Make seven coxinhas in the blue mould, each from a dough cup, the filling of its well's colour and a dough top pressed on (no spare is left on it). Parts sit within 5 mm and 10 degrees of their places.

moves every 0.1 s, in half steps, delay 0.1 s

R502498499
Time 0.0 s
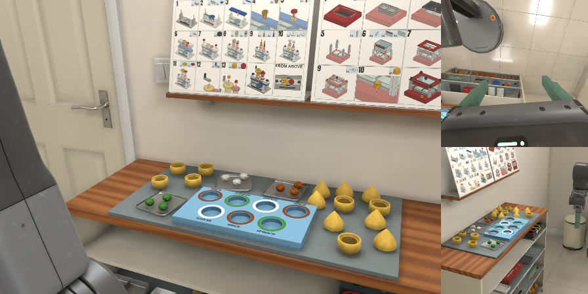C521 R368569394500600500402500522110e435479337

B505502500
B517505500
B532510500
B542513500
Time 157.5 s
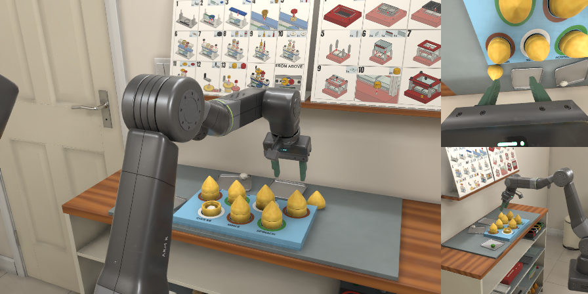C521 R548618483514594532409500541059e479542392

R578544507484502508500
R556538507487502506500
R534530505490500504500
R515516502
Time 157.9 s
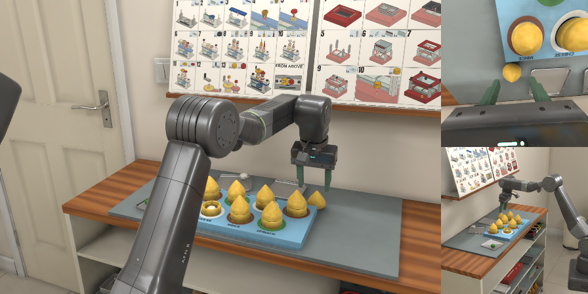C521 R563627485509598520409500542059e493554406

hold
hold
hold
hold
hold
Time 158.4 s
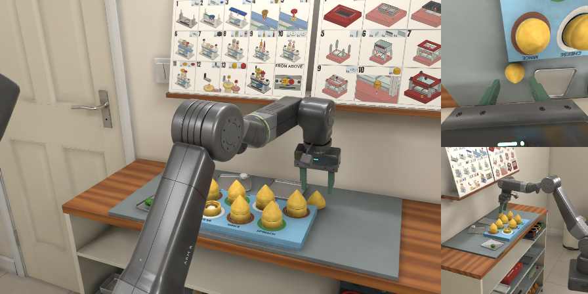C521 R564628485509598519409500542059e495557408

R497498499
R496498500
hold
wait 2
R500520500
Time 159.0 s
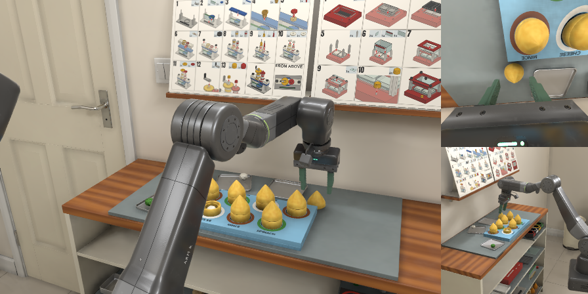C521 R564628485509598519409500542059e495557408

R502544503499500498497
R504554507
R503548508
R500528504500500500500
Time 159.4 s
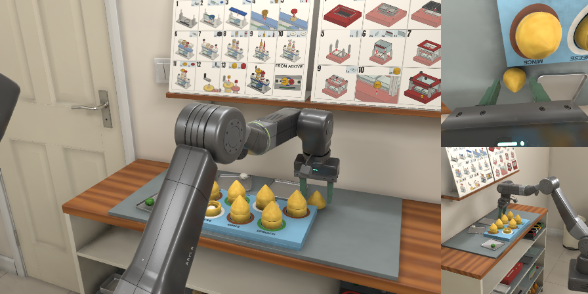C521 R565638486509598519409501542056e496559410

R497506499500500500497
hold
R499498498500500500497
hold
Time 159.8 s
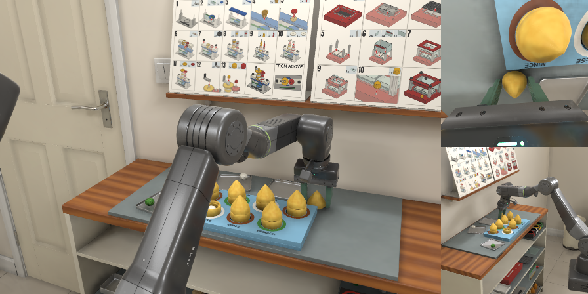C521 R565640487509598518409501542050e497560411

R499498498500500500497
hold
hold
R499498498500500500497
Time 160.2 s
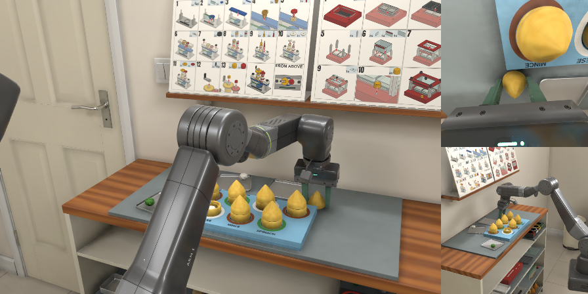C521 R565640487509598518409500542048e497560411

hold
hold
R497498499500500500497
hold
hold
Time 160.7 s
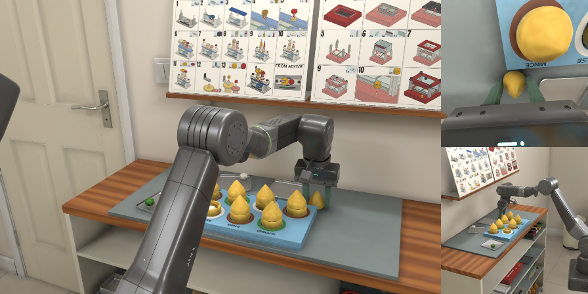C521 R565640486509598518409500542045e497561411

R497498499502500499497
hold
R499498498500500500500
hold
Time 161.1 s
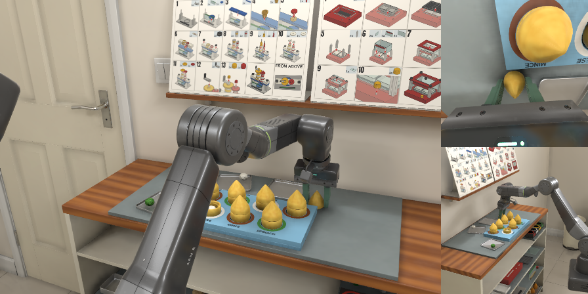C521 R565640487509598519409500542043e497560411

R499498498500500500497
R498494497500500500496
R497476495500500500508
R492452491
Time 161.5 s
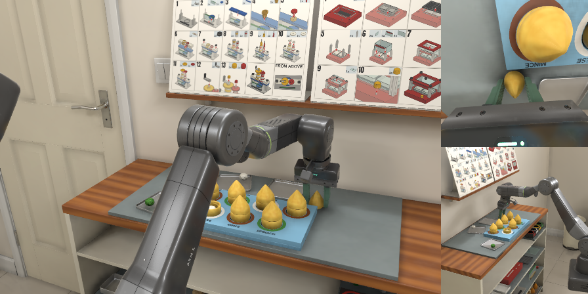C521 R565640486509598518409500542041e497560411

R485428484500500500508
R474414481
R452418481
R429432481500500500508
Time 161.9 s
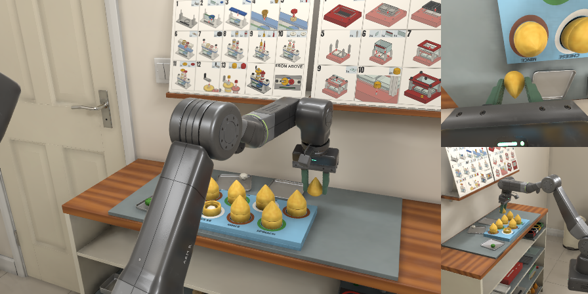C521 R562626484509598518409500542041e493555406

R409452484
R400472485
R397482487
R395484488
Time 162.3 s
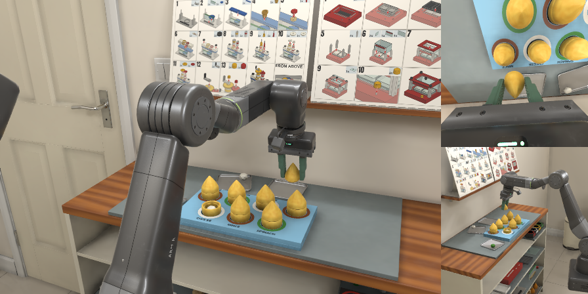C521 R544616480509598519409500542040e481545398

R394486487
R396486486
R397484487
R397486487
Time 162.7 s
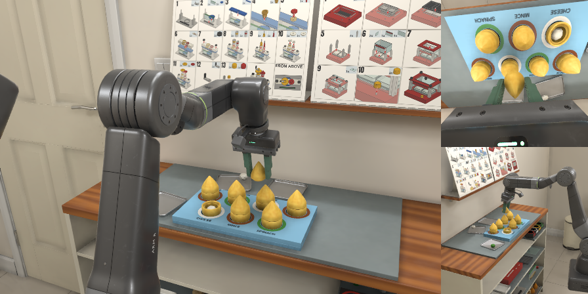C521 R521613478509598519409500542040e470539388

R397496487
R403510488
R423540490
R448564493
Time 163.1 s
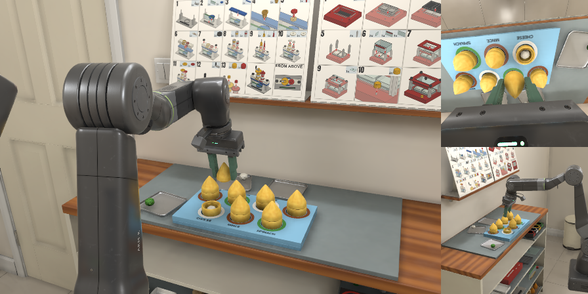C521 R499613476509598519409501542040e461535381

R473566496
R491550496
R499526498
hold
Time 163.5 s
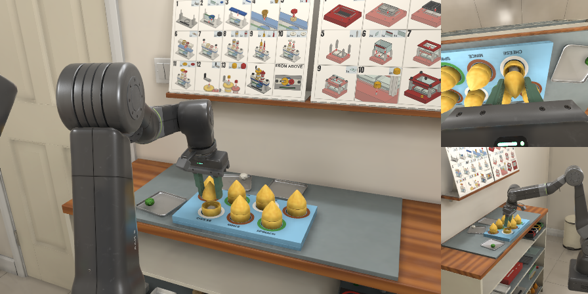C521 R492626475509598518409500542040e459535382

R501498497
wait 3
R501498497
hold
R501500497
hold
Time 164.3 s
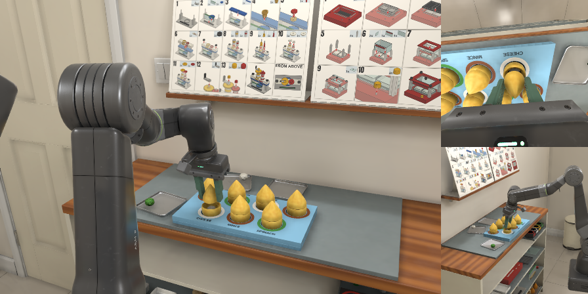C521 R492627475509598518409500542040e459535382

hold
hold
R500512500
R500524500503500501519
R500518500
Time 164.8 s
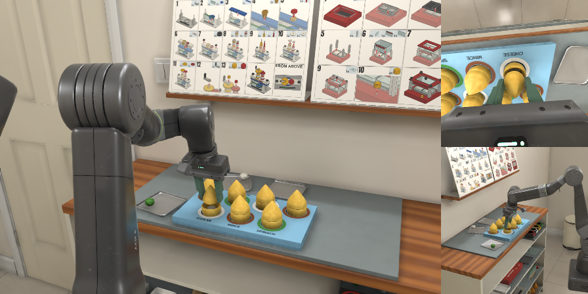C521 R492627475509598519409500542040e460536383

R499504498
hold
hold
hold
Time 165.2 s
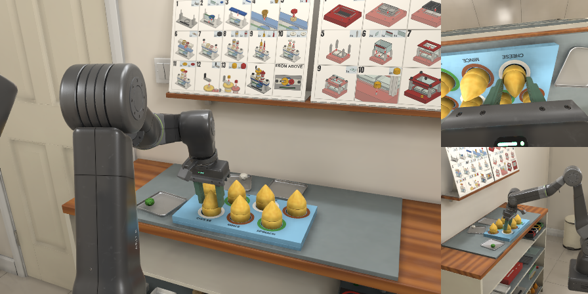C521 R492630475508598520409499542046e460536383

hold
hold
R501476497496500500500
R502452496492500503500
R518434491487500506500
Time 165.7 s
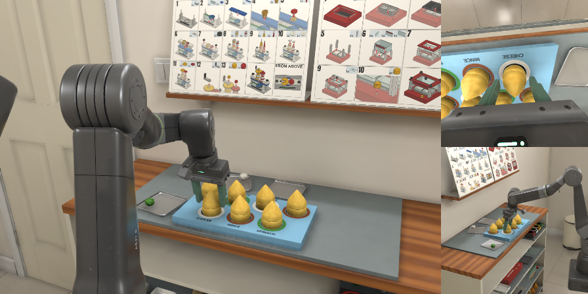C521 R492629475508598518409500542059e460536383

R538432481484500508460
R562456470483500506460
R575484462483500506460
R568504466485500507500
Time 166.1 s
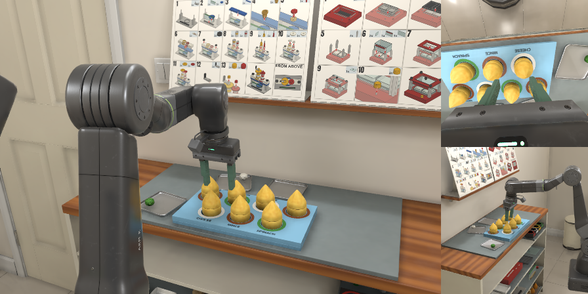C521 R500616471504600508409500542059e463536384

R548508474490500504460
R522506486496500500468
hold
hold
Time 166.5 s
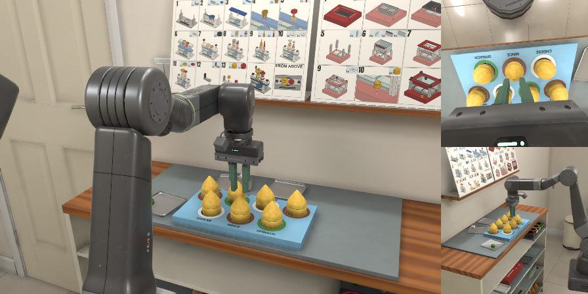C521 R511617466500600500409500541018e468538387

hold
hold
hold
R499506498
R498516497
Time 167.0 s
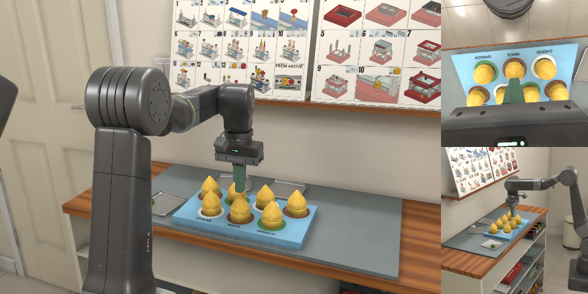C521 R511617466500600500409500542000e467538387

R498518497
R499516498
R499516498
R499520498
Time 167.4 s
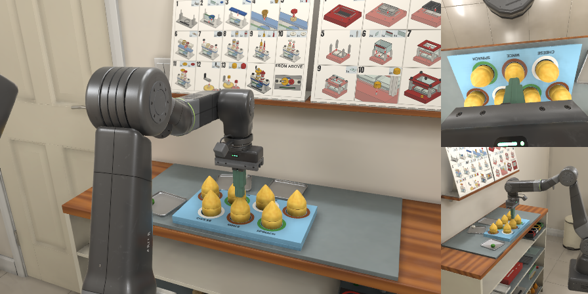C521 R511621466500600500409500542000e468538387

R499520498
hold
hold
R500500500
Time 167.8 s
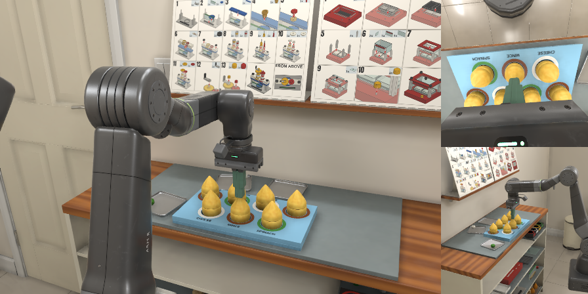C521 R511621465501600501409500541000e468538387

R494482502
R468472513
R441472523
R427484530
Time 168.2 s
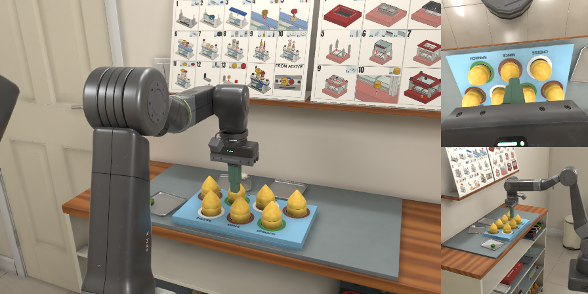C521 R506617468500600500409500542000e466538387

R428496532
R444510524
R468520513
R486524504
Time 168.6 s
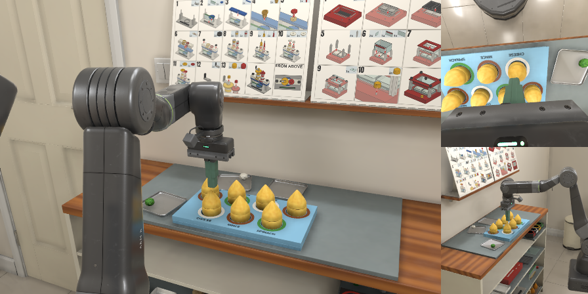C521 R493618474501600500409501542000e462538389

R496522500
R499518498
R501520497
R501520497
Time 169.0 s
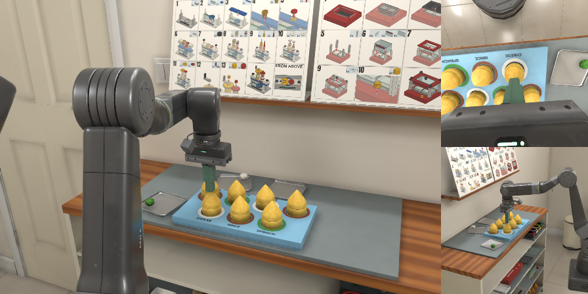C521 R492621474501600500409500542000e461538390

hold
hold
R500498500
R500480507
R498470537
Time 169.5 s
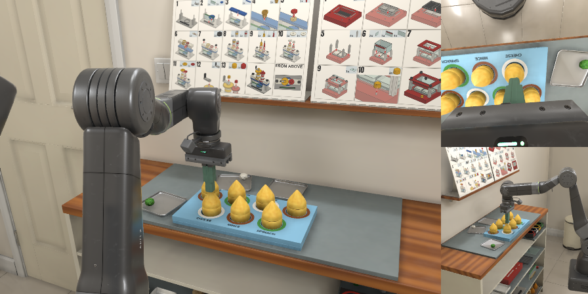C521 R492620475500600500409500542000e462538390

R494474565
R493488583
R496498583
R496512562
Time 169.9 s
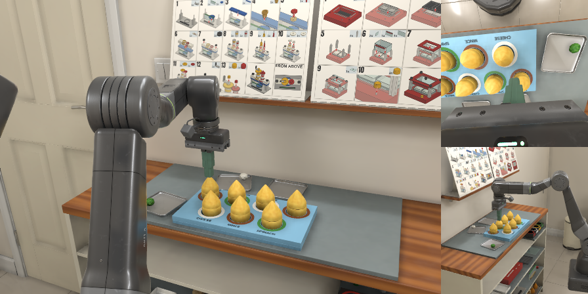C521 R491616489500600499409500542000e462543400

R496520535
R497522514
R499522503
R500518500
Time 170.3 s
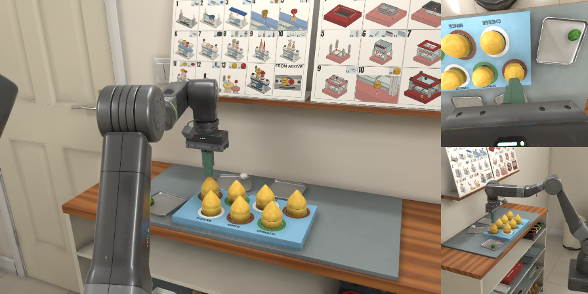C521 R490621497500600500409500542000e463549409

R501520497
R499522498
hold
hold
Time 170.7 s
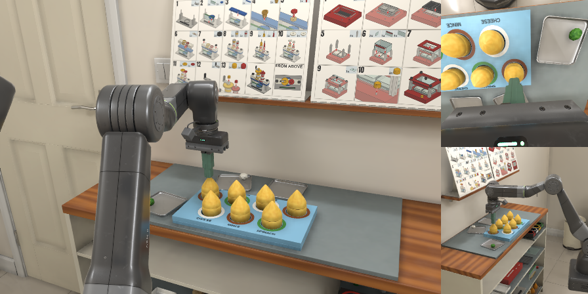C521 R490621497501600501409500542000e462549409

hold
R501500497
R507484496
R533472484
R559470470
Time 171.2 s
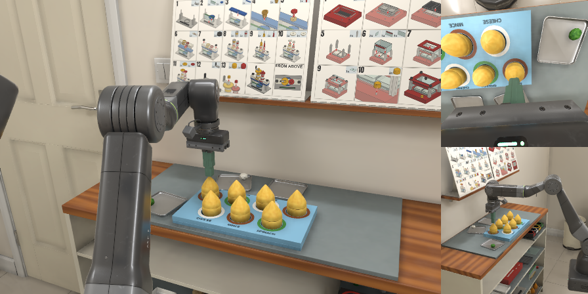C521 R492619496500600500409501542000e463549409

R573482463
R573496466
R553510476
R531520485
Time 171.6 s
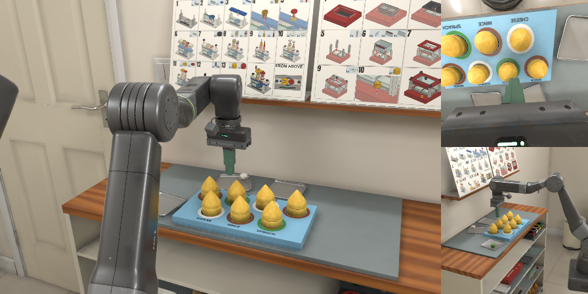C521 R507617490500600500409500542000e468547406

R514524491500500500500
R504522495
R499520498
R497520499
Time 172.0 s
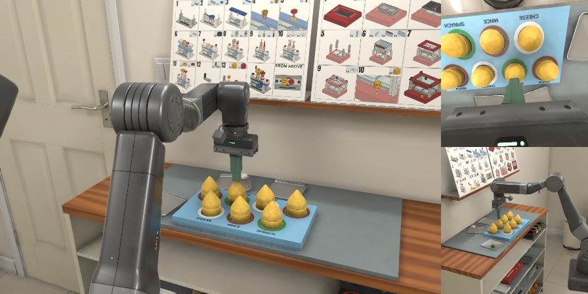C521 R509621488500600500409500542000e470547405

R497522499
R499520498
hold
hold
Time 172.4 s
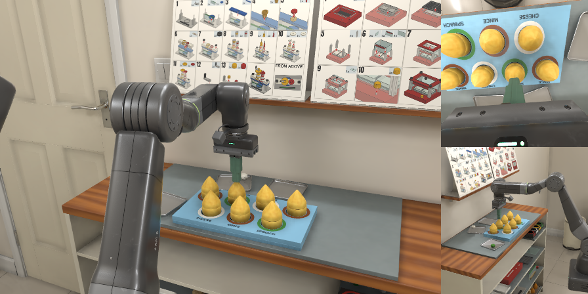C521 R510621488500600501409500542000e470547405

R499500498
R505482497
R531472485
R557472471
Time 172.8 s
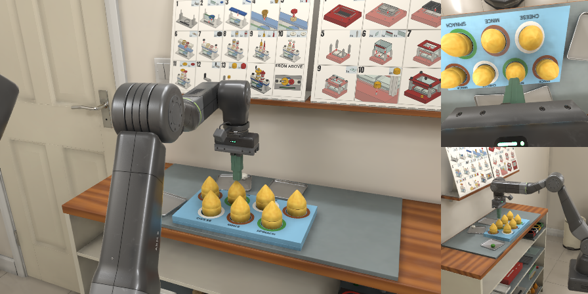C521 R511619488500600500409500541000e470548405

R573484466
R571496467
R554510473
R531520482
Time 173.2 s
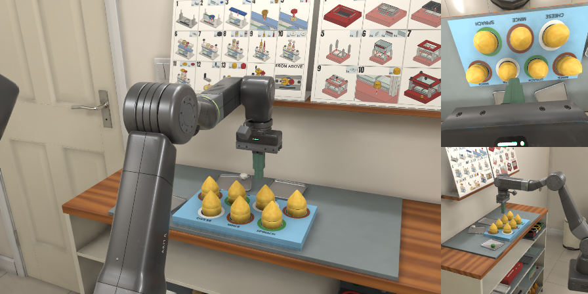C521 R526617481500600500409500542000e476547403

R512524492
R503522498
R499520498
R499520498
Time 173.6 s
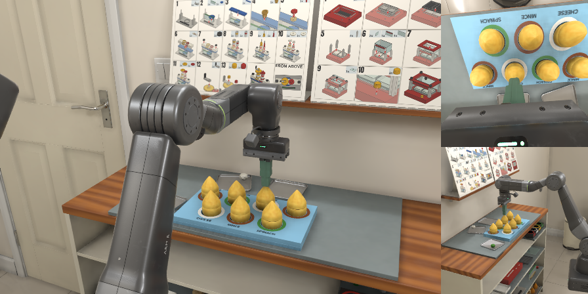C521 R529621480500600500409500541000e478548403

hold
R497520499
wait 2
R499500498
R505482497
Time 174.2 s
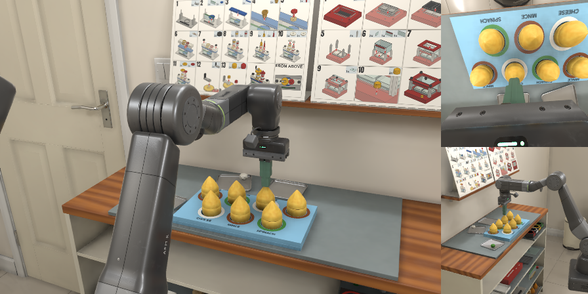C521 R529621480500600501409500541000e478548403

R531472485
R556472469
R573484463
R572496464
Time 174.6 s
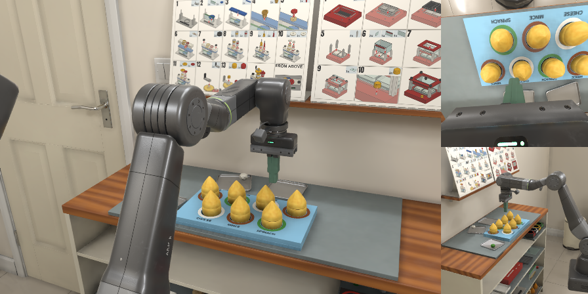C521 R535617476500600500409500542000e481548402

R554512473
R531520482
R512522492
R501522497
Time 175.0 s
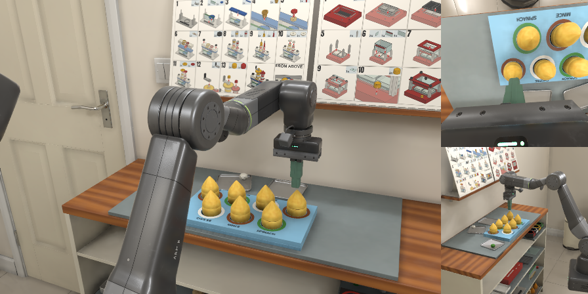C521 R548619471500600500409500542000e487549401

R497520499
R497520499
R497520499
hold
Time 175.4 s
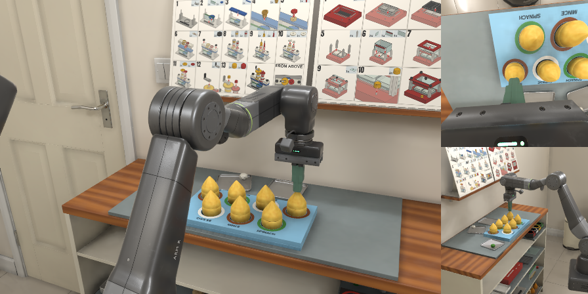C521 R548621470500600500409500542000e487549402

hold
R496500498
R491482494
R469472477
R444470457
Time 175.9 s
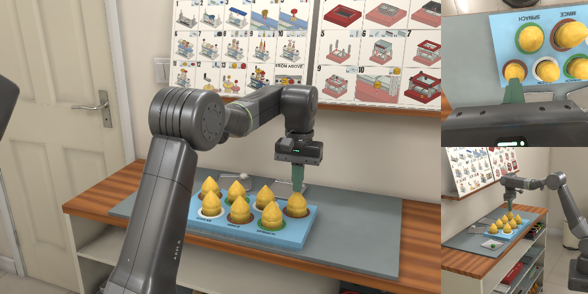C521 R547620470500600500409500542000e487549401

R430482445
R431496447
R449510461
R469520477
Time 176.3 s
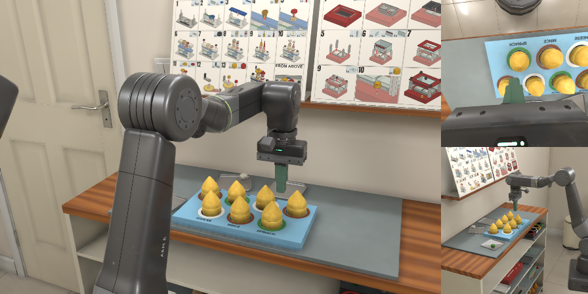C521 R534616460500600500409500541000e477540389

R485524488
R494522494
R499520498
R499520498
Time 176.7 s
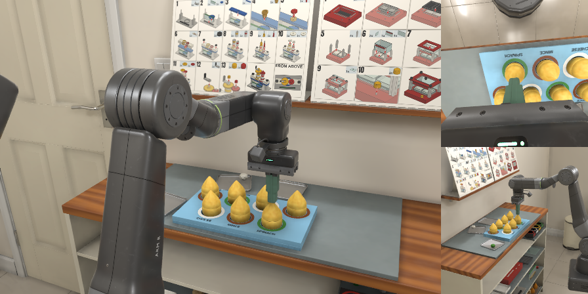C521 R530621457500600500409500542000e475539386

hold
hold
hold
R500502500
R500480500498500501540
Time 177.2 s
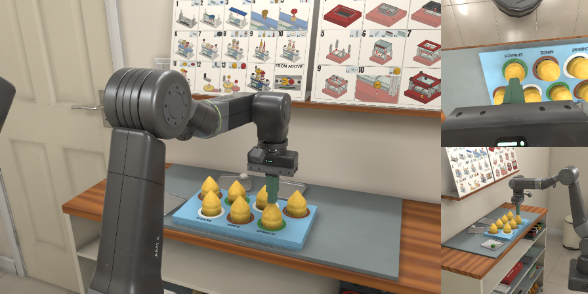C521 R530621457500600501409500542000e475539386

R499448498500500500540
R495422492500500500540
R490416480500500500540
R485418469500500500540
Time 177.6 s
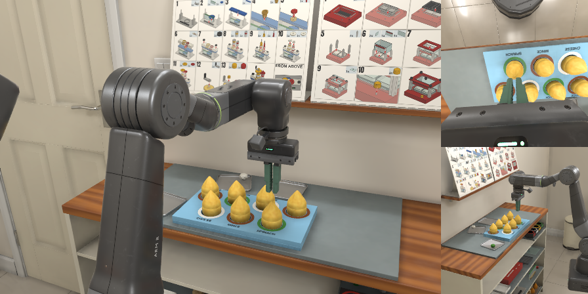C521 R530611456500600500409500542017e474538384

R480426458500500500540
R480438454500500500540
R483454459500500500532
R485470469
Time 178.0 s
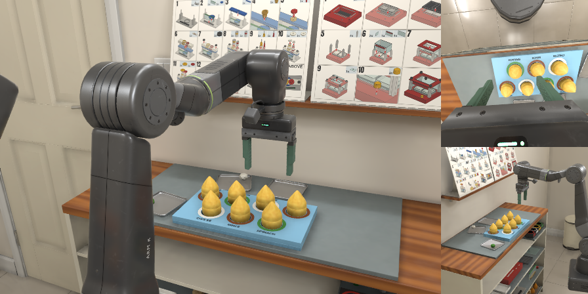C521 R526596448500600500409500542097e469534375

R491486482
hold
R500500500
hold
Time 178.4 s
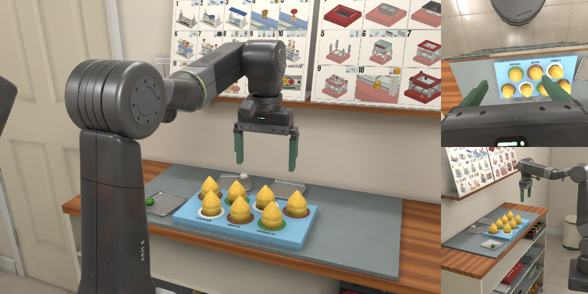C521 R524592444500600500409500542109e467533371

hold
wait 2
R497500499
hold
hold
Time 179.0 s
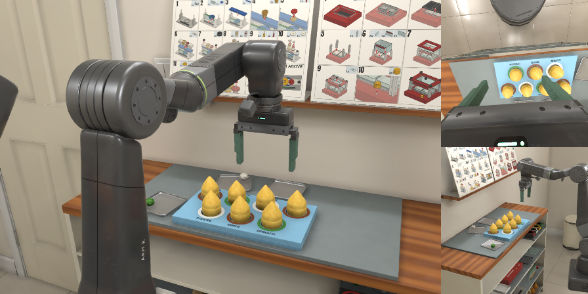C521 R524592444500600500409500542109e467533372

hold
hold
hold
hold
